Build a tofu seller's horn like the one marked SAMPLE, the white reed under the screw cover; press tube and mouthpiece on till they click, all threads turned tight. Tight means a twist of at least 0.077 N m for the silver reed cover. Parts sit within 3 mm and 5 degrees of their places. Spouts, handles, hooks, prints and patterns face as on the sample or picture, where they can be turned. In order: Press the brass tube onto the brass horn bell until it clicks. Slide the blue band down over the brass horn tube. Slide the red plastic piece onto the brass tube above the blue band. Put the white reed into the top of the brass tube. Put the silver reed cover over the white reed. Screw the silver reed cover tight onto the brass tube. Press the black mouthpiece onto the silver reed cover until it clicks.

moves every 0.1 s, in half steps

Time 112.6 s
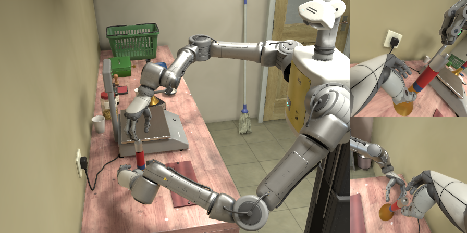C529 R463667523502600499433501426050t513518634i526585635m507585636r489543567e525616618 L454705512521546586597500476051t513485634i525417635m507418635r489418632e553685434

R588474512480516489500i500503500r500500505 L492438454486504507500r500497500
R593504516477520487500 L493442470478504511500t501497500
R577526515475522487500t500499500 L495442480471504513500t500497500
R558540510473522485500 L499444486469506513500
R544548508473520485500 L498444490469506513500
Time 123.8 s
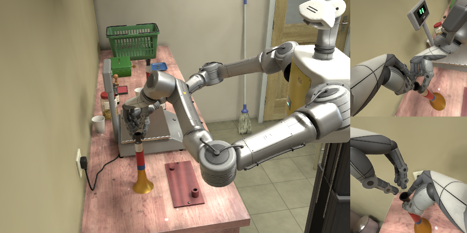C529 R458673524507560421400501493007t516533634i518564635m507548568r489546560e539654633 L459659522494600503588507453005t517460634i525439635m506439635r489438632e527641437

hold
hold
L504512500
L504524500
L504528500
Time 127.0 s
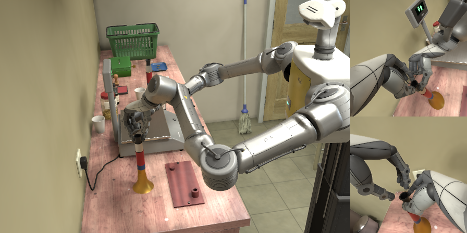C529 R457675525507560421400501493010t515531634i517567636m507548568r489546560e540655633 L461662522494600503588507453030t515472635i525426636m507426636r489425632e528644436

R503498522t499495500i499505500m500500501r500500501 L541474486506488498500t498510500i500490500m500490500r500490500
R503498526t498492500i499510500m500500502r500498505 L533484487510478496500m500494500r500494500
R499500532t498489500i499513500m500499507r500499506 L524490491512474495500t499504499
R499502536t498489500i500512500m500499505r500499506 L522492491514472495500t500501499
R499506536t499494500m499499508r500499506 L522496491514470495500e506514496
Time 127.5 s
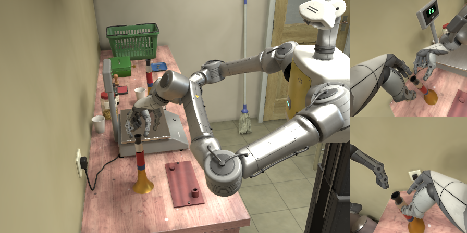C529 R457676533506560421400501493027t514520634i516580636m507547574r489545566e542653638 L469658519495599511596508472049t513482634i525417636m507416636r488416632e531647432

R501508536m499500506r500499505 L524494491514470495500
R501508534 L526494489514470495500
R501506532m500500502e505484516 L528496489514472495500
R501508526e503486512 L528496489514472495500
R501506524e504490510 L526496489514472495500
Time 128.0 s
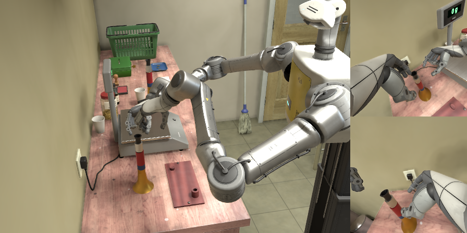C529 R456678542506560421400501493031t513518634i516583636m506547580r489544571e545650644 L475657517495597524600505501049t513482634i525416636m507416636r488416632e533652431

R501506520e502492506 L524496489514472495500
R501504516 L522496491512476495500
R502504512 L518496493508484496500
R502504508 L514498497504490498500
Rr500500501 L508498498502494498500
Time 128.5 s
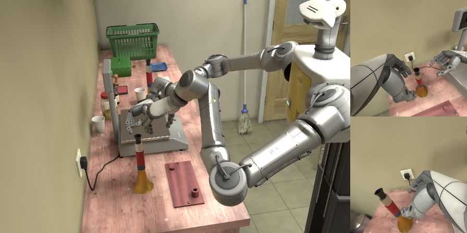C529 R456680547506560421400501493031t513518634i516583636m507547580r489544571e546649646 L480656515492594533598501520049t513482634i525416636m507416636r488416632e534656432

hold
hold
R504498498
hold
hold
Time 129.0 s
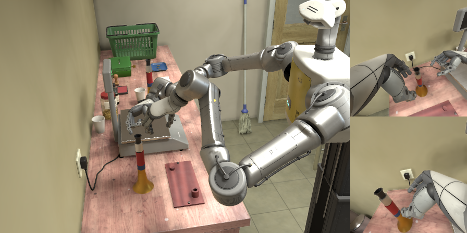C529 R456680547507560421400501493031t513518634i516583636m507547580r489544572e547649646 L480656515493594533598500521049t513482634i525416636m507416636r488416632e534656433

hold
hold
hold
hold
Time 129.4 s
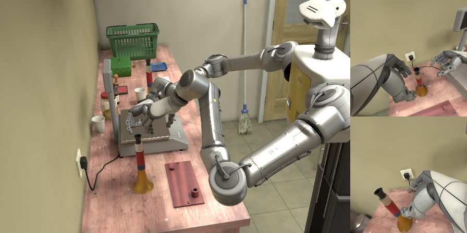C529 R456680547507560421400501493031t513518634i516583636m507547580r489544572e547649646 L480656515493594533598500521049t513482634i525416636m507416636r488416632e534656433

hold
hold
hold
hold
hold
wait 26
done
